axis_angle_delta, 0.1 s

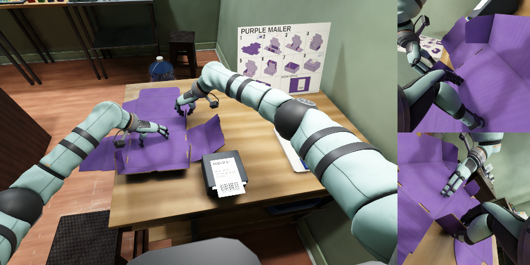R 624 -57 876, 12 -1 -99, 13 99 1, 12, tips 13 27 104, 18 52 105, 3 51 105. L 539 74 833, 1 -3 -100, -26 97 -3, 81, tips 13 8 102, 18 -89 104, 3 -90 105. Base. Head -10 46. Camera 122 -13 1387, 61 -12 -78, -17 -99 2

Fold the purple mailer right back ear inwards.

right position: 0.2 -0.3 0.0; rotation: 0.05 0.07 -1.00 1.8; gripper: 1.1; thumb: 0.0 0.3 0.0; index: 0.0 -0.2 0.0; middle: 0.0 -0.1 0.0
left position: 0.0 0.1 -0.8; rotation: 0.84 0.54 0.01 1.0; gripper: 7.1; thumb: 0.1 -0.3 0.1; index: 0.0 0.0 0.0; middle: 0.0 0.4 0.2
base: 0.0 0.0 0.0
